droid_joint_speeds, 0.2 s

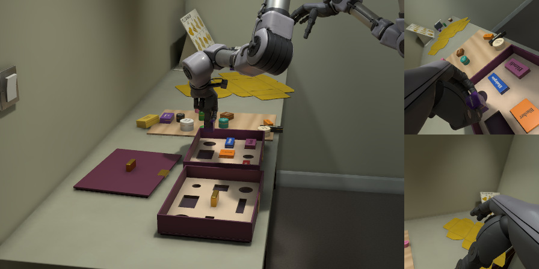R joints -18 11 137 20 -55 21, 431 -227 334, 38 42 -82, 93 -13 36, 96, tips 15 -12 123, 26 105 124, 5 106 125, -16 106 122, -40 102 103. L joints -32 28 117 49 -55 -46, 267 303 107, -2 2 -100, -65 76 2, 25, tips 15 -27 124, 22 -68 125, 5 -67 125, -12 -43 56, -28 -40 51. Torso joints 648. Base. Camera -1127 1328 676, 77 -55 -33, -58 -81 0

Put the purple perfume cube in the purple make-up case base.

[0.00, 0.00, 0.00, 0.00, 0.00, 0.00, 0.00, 0.000, 0.000, 0.000, 0.000, 0.000, 0.000, 0.000, 0.000, 0.000, 0.000, 0.000, 0.000, 0.000, 0.000, 0.000, -0.68, 0.83, 0.02, 0.42, 0.88, 0.21, 0.89, 0.000, 0.000, 0.000, 0.000, 0.000, 0.000, 0.000, 0.000, 0.000, 0.000, 0.000, 0.000, 0.000, 0.000, 0.000, 0.000, 0.000, 0.000, 0.00]
